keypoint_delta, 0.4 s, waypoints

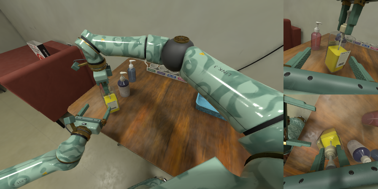R -174 359 362, 0 100 0, -34 0 94, 31. L -215 420 289, 14 13 98, 99 2 -14, 104. Base. Head -20 48. Camera 556, 0 74 67, 100 0 0

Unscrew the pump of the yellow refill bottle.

R501517499471499505526499496 L526535501500500501500500501 B500500500 E501500
